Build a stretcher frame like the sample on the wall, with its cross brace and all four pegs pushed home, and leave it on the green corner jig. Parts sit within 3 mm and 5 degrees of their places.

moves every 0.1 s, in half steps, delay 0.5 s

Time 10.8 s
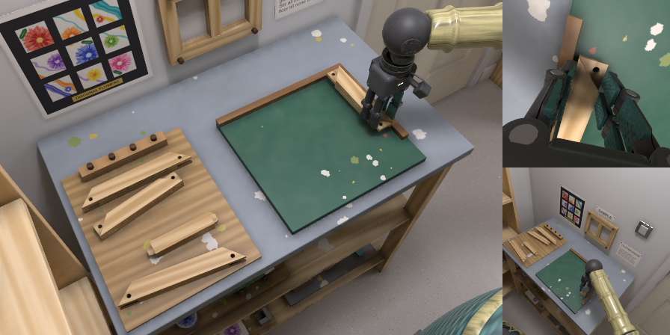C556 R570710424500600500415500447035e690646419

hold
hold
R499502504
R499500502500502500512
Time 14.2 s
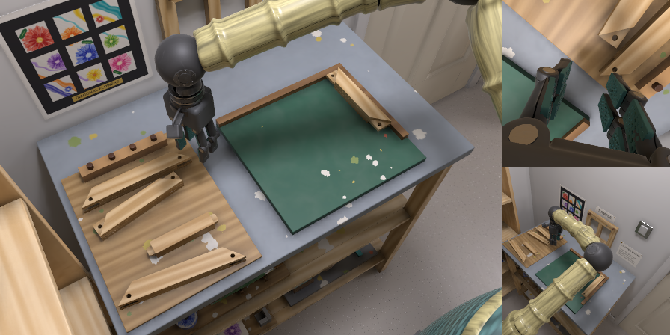C556 R467700394501600500419501558047e581611414

R475532495502508501500e476518491
R496520502
hold
hold
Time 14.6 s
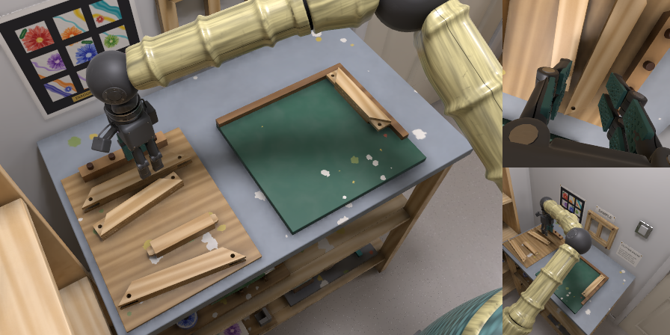C556 R441701386501600500439501579047e556614402

R500500500
hold
hold
hold
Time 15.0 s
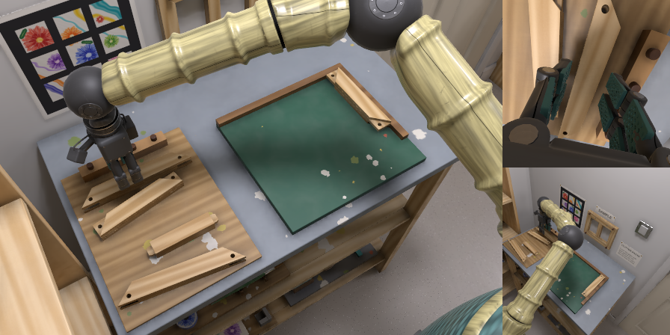C556 R433707383501600500447501585047e548618398

hold
hold
R503500500
hold
hold
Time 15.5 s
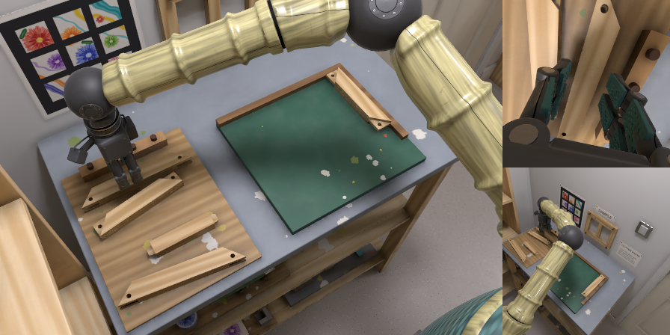C556 R433707384501600500447500585047e548618398

hold
R496514499499502502500
R491528498
R493534499
R497530500
R500518500
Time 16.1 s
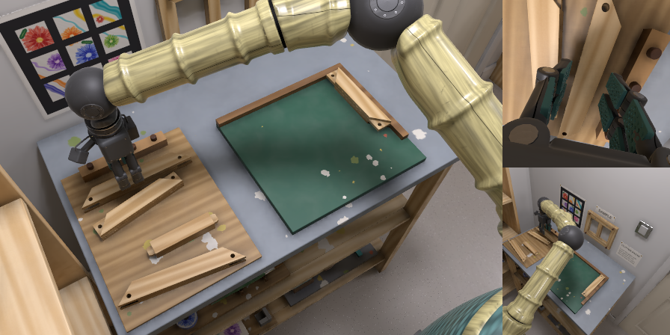C556 R433707384500600500447500585047e548618398

hold
hold
R501500498502500501460
R500500500502500501460
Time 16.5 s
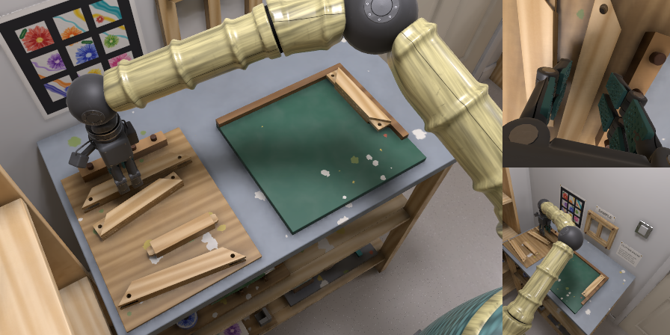C556 R432712383500600499447500585047e546620398

R500498500500500500460
R500498500500500500464
hold
hold
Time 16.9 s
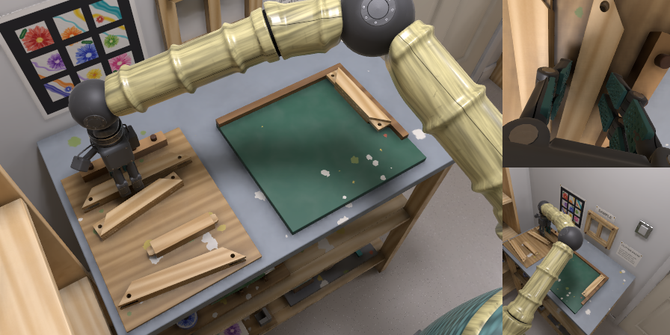C556 R432714384500600499447500585047e546621398

hold
hold
R501486498
R501466498500502500500e506490499
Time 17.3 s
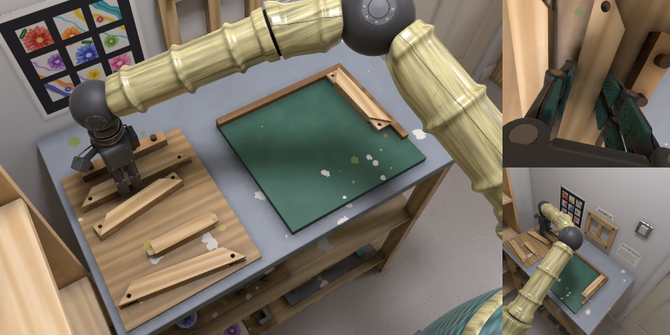C556 R432714384499600500447500585035e546621398

R506438502500506500500e514476499
R515420510498514499500e525460497
R544428528498542499500e547446505
R573454543500572500500e571440514
R591480556500588500500e580442519
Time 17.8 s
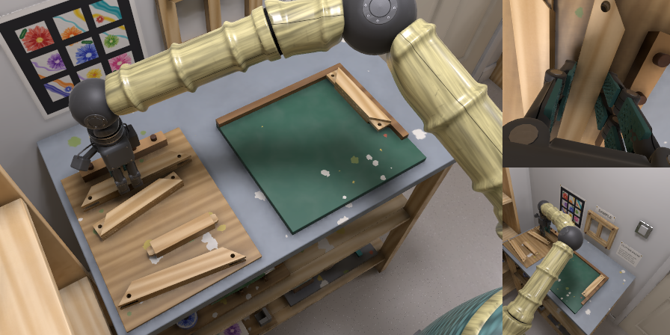C556 R432712384499600500448500585035e546620398

R594494558498592499500e578446514
R594502558498594499500e576450510
R594502558500594497500e573452505
R594500558500592497500
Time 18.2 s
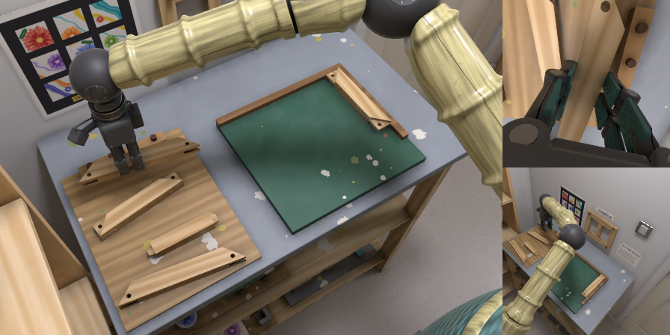C556 R438698388499600500469500595035e553612398

R593502557498592499500
R592502554498592499500e564454490
R593500557500594497500e561458488
R594502558500594497500
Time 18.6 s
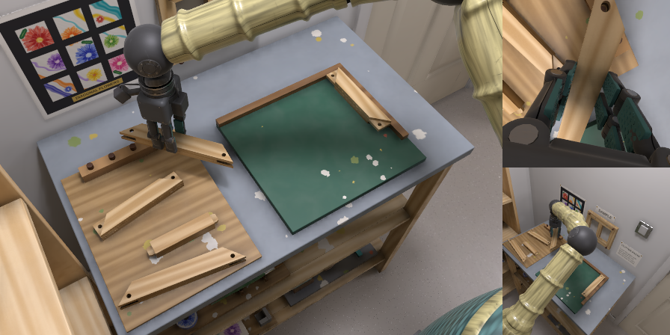C556 R459697400499600500537500593035e570600402

R594502558498592499500
R593500557498592499500e549460475
R594500555500592497500e544462474
R593502557500592497500e537464471
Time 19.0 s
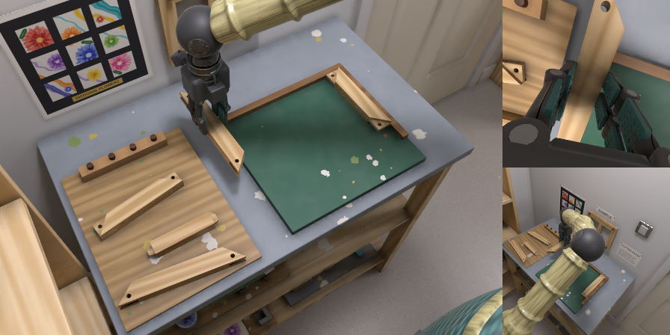C556 R479698413499600500588501547035e586589401

R591502556501592498500e530466470
R585506551501586498500e521472474
R574512545501574498500
R546522529498546499500
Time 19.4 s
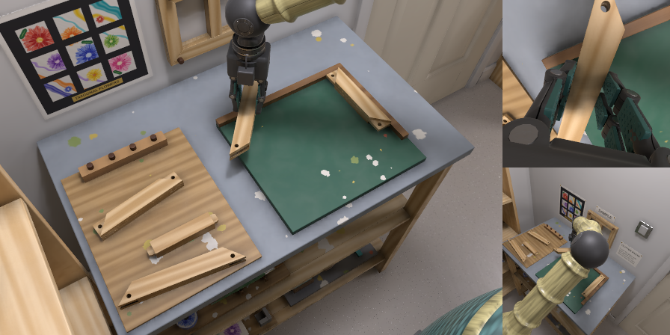C556 R499698426499600499598501479035e598581397

R517526511500518500500
R503518503501504498500
R498506499
hold
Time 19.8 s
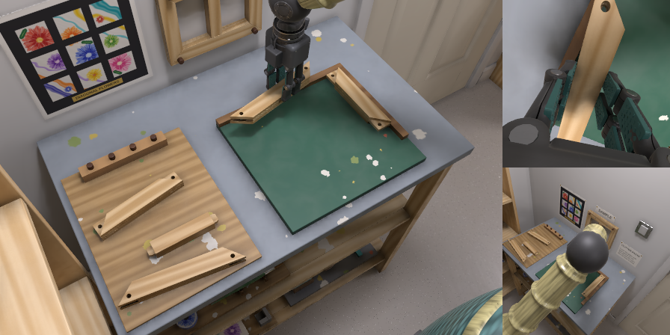C556 R519700438499600500564500423035e605574391

hold
hold
hold
hold
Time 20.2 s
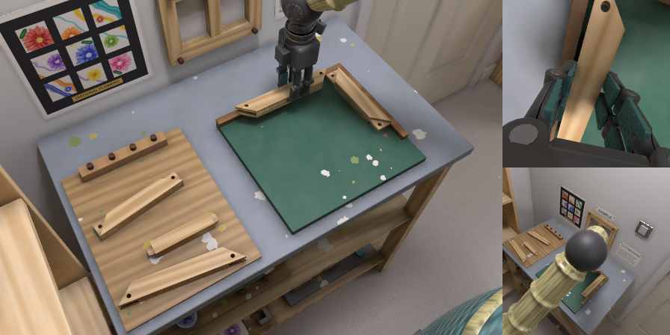C556 R523704440500600500552500415035e604573390

R498498499
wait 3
R502514501
R503532503
R503540503e487516516
R502536501e490516515
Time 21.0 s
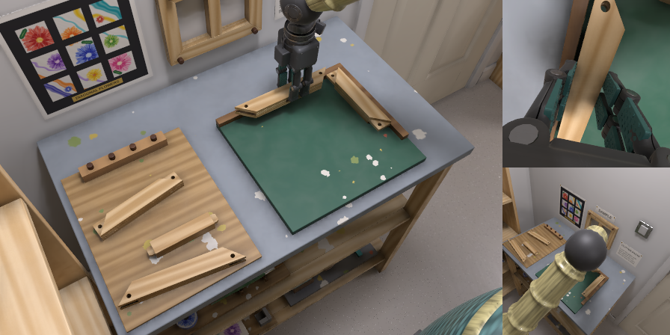C556 R523704440500600500552500415035e604573390

R505522507e497512513
R510506516e505508509
R521502522e517506511
R529502521e522504510
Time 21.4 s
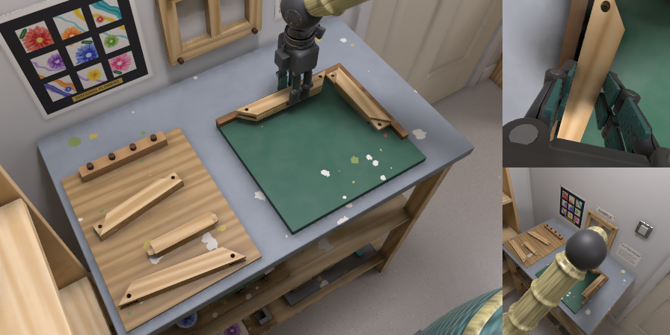C556 R523709441500600500552500415035e603574391

R534502522e525504510
R532502521e527504509
R526502516e521504506
R517502511e513502506
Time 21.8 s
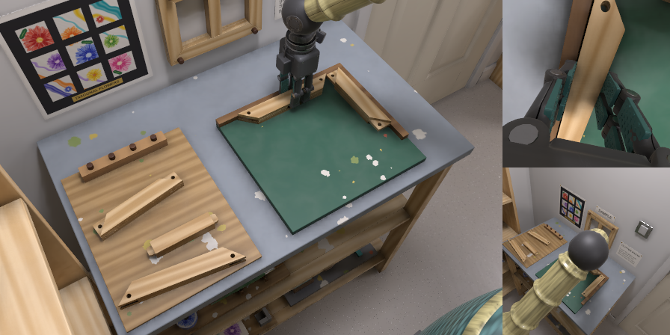C556 R525712443500600500552500415036e602577394

R508502506e507502503
Re503502503
hold
hold
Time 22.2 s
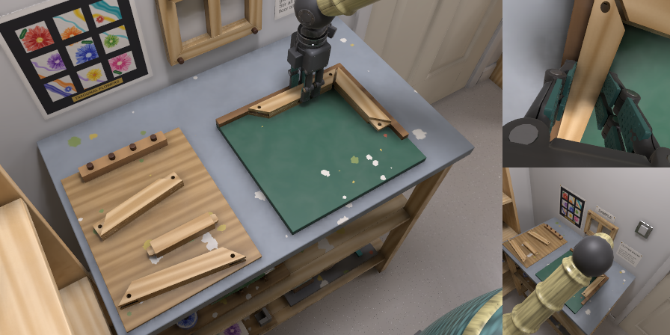C556 R531712447500600500552500415036e607577395

R500500500
R500500500500500500511
hold
hold
hold
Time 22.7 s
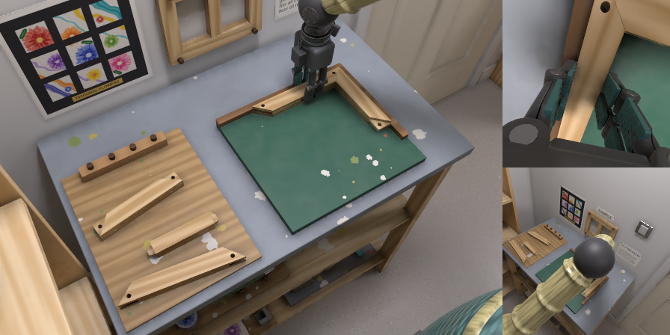C556 R532712448500600500552500415035e608577396

hold
hold
R498482499
R498464496500500500494
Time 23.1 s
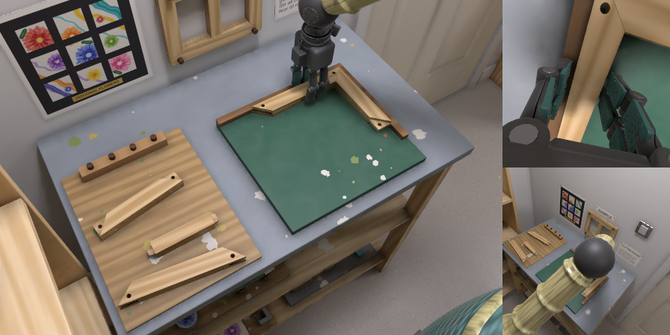C556 R533712448500600500552500415047e608577396

R487440482e514474476
R472428462e509468464
R452448433e482468455
R433480405e455472454
R422498393e440476454
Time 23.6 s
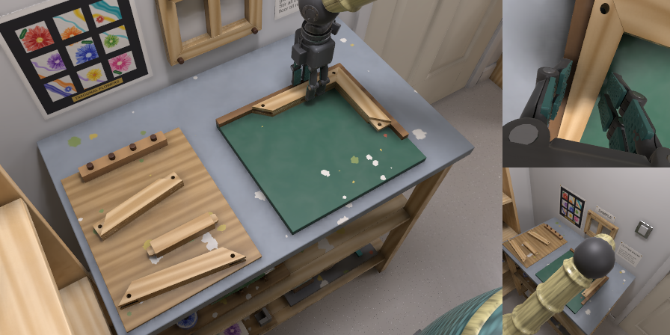C556 R532710448500600500552500415046e609577395

R420502392e435480453
R423504394e437486454
R425502396e440488454
R423502394e440490454
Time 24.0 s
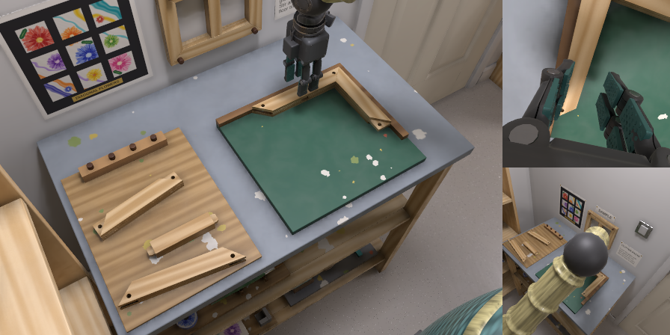C556 R525698437500600500552500415041e609570388

R423502392e438492453
R423504392e438496450
R423504394e439500448
R422502396e439502448
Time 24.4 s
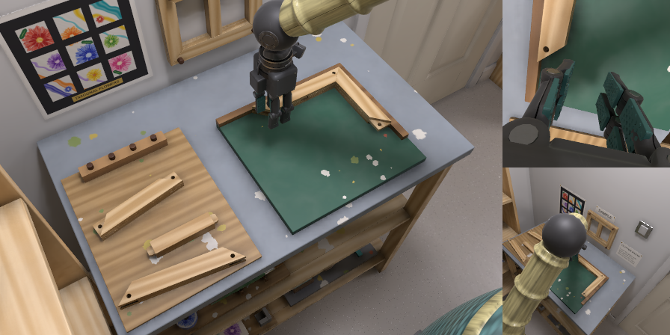C556 R508699414500600500552500415041e595566377

R422500396e440504447
R423502392e439506445
R425504393e440510444
R430512402e441514449
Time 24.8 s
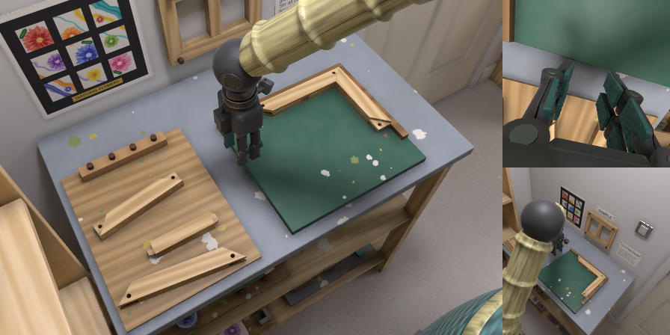C556 R492700391500600500552500415041e581564365

R439520417e446518459
R462528451
R487530482
R498520499
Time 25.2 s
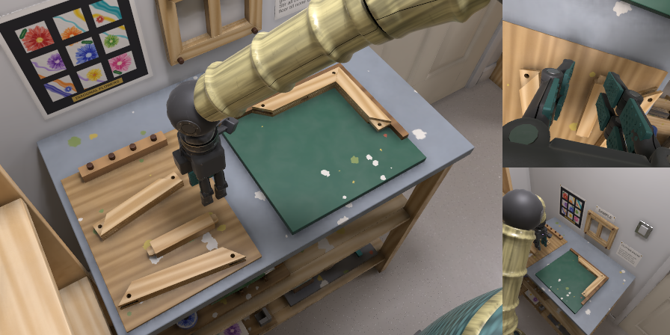C556 R476700368500600500552500415041e568565353

hold
R500500500
hold
hold
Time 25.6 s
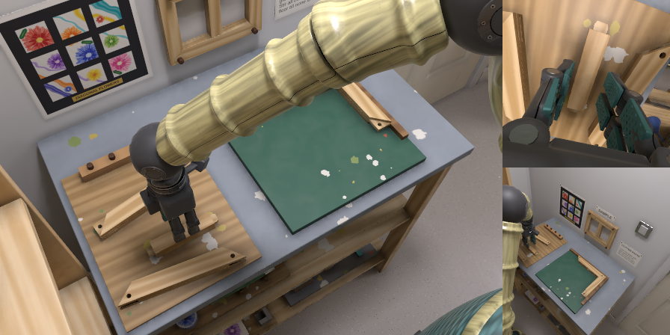C556 R465705353501600500552500415041e556568343

hold
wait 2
R502500501
hold
hold
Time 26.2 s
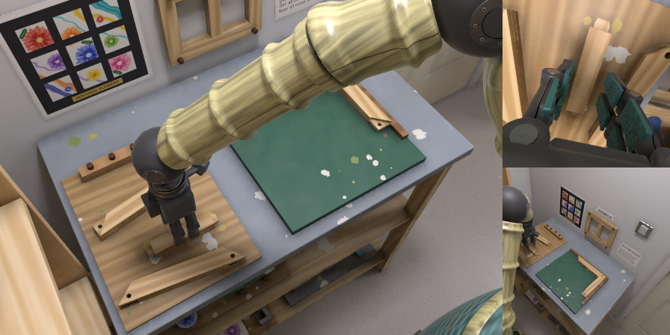C556 R465707353500600500552500415041e554569343

hold
R498518499
R497534500
R497540500
R498534499
R501520498e489510507
hold
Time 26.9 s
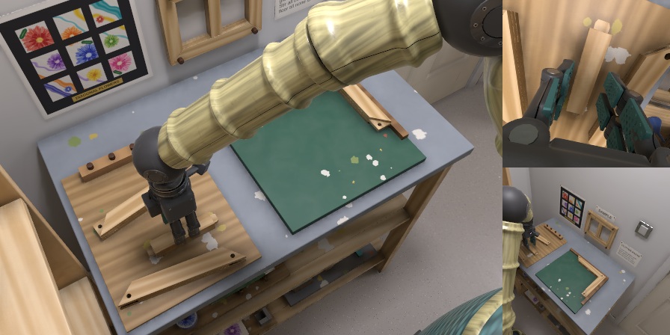C556 R465707353500600500552500415041e555569343

hold
R500500500500500500460
hold
hold
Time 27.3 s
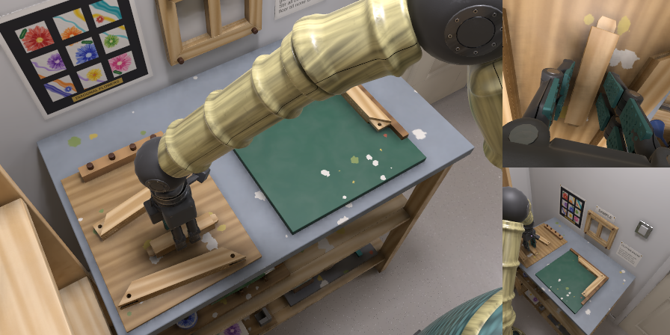C556 R465714353500600500552500415041e550572343

hold
hold
hold
R501486498
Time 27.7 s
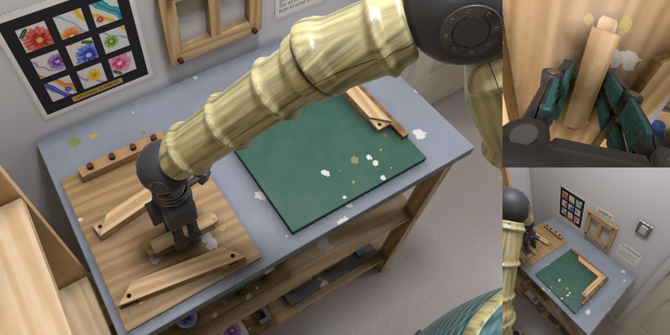C556 R465715353500600500552500415039e550573344

R501466498
R505438504500496500500
R513422513500490500500e552468512
R541432538500476500500e570470541
R569458564500462500500e582476567
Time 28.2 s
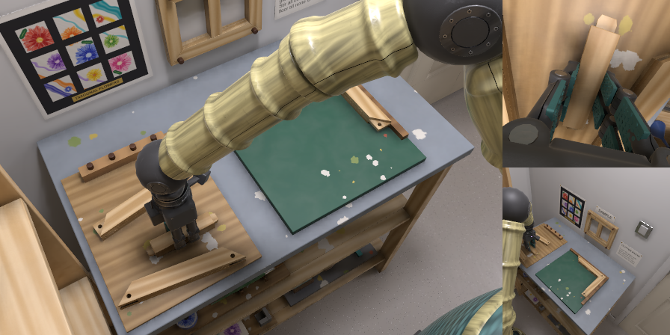C556 R465715353500600500552500415029e550573344

R586482578498452499500e587488586
R590498580500448497500e588498589
R590504580501448498500e589504587
R591504581501448498500e593508585
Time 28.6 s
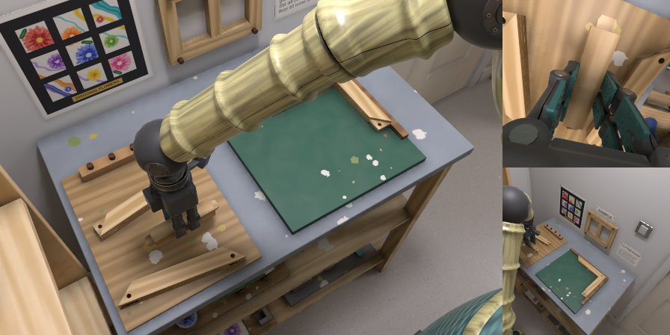C556 R467702355500600500557500418029e557568344

R594502584500448500500e600512583
R593504583500448500500e602518580
R593502583501446498500e606526576
R591502581501446498500e607530568
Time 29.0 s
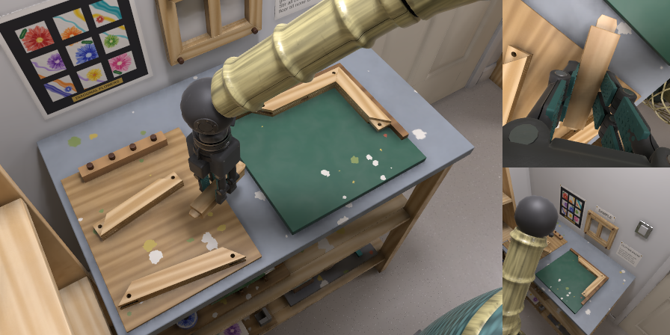C556 R485698372500600500582500443029e576564362

R591502581501448498500e609536565
R593502583501448498500e612540559
R594504584501446498500e614546553
R591504581501448498500e612550547
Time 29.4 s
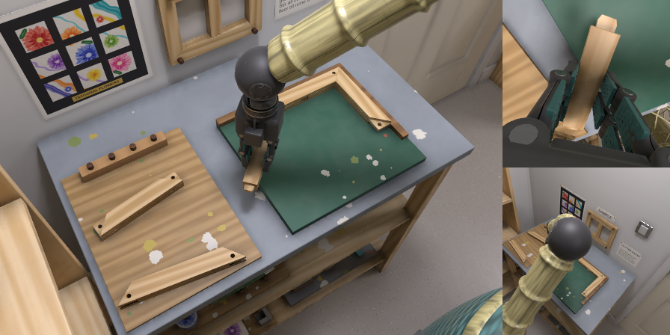C556 R505699390499600499598501480029e598567380

R582508574501452498500e598548538
R569514564501460498500e579544530
R540520540501476498500e540530520
R515524517501490498500
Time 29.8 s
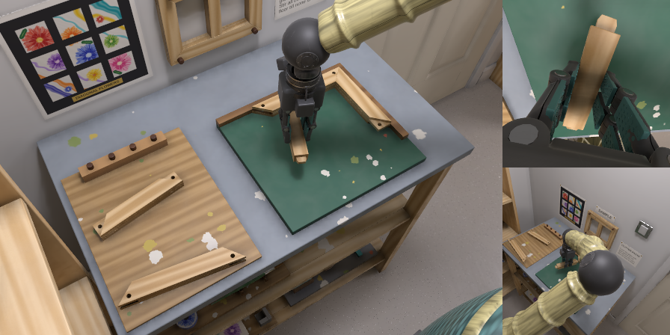C556 R525699408500600499598501520029e622575395

R500516503
R498506499
hold
hold
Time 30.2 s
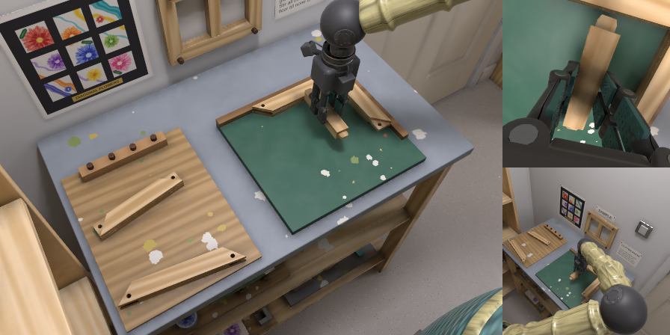C556 R541702422500600499587501550029e644586404

hold
hold
hold
R498514499502498501500
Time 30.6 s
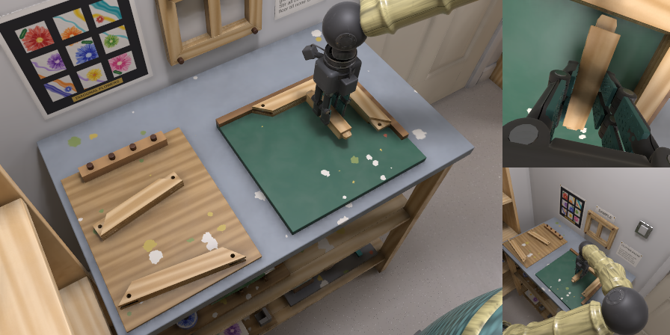C556 R542705423500600500585500552029e645588406

R496530499
R496538499
R497534500e487512513
R496520505
R494506511
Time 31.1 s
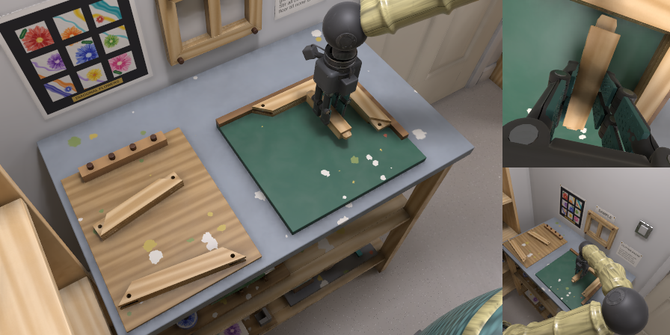C556 R542705423500600500585500552029e645588406

R489502517
R489502517
R490502515
R493502512
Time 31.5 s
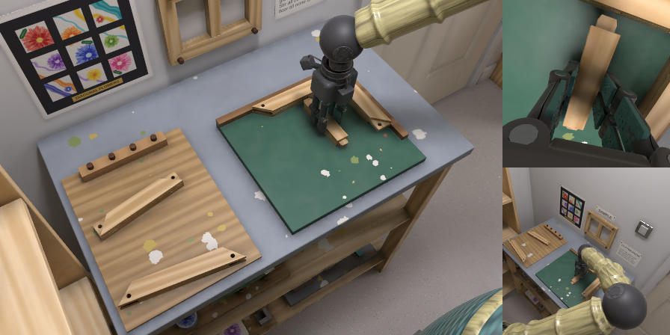C556 R541713423500600500585500553029e641590408

hold
hold
R499500502
R499500502500500500512
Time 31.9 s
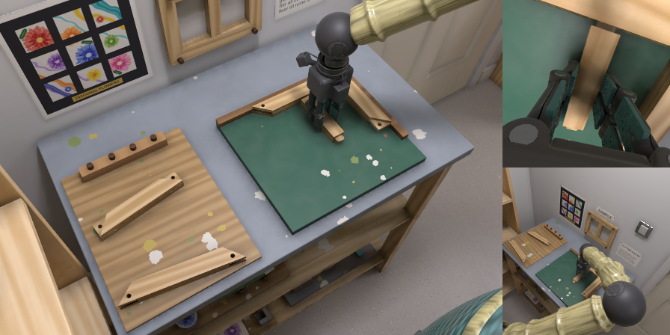C556 R539713427500600500585500553029e640591409

hold
hold
hold
R500498497
hold
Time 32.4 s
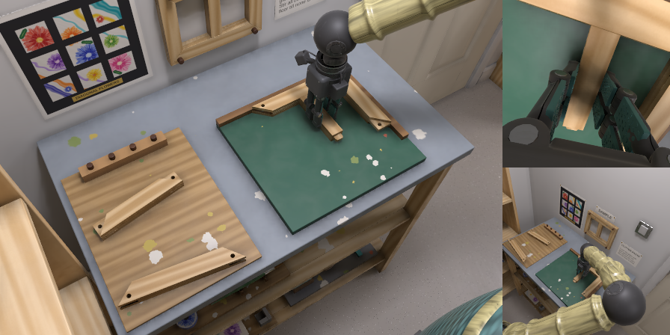C556 R539713428500600500585500552029e639591409

hold
hold
R501484498
R500466497500498500500e516494493
